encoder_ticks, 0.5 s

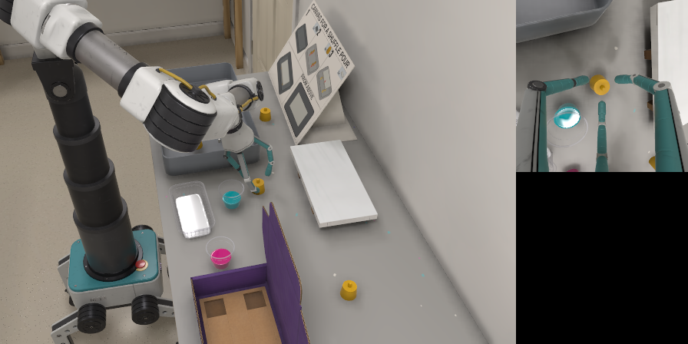R joints 66 49 -103 107 -135 59 -64, 460 -177 41, 31 1 -95, 71 -67 22, 54, tips 0 -33 199, 29 16 200, -29 17 199. Torso joints 527. Base. Camera 261 -1229 1044, 14 73 -67, 98 -19 0
2801,2605,871,3262,512,2719,1323,54,0,-33,199,29,16,200,-29,17,199,527,0,0,2048

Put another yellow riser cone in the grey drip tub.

2780,2591,869,3226,500,2694,1319,53,0,-32,199,27,16,199,-29,16,199,527,0,0,2048
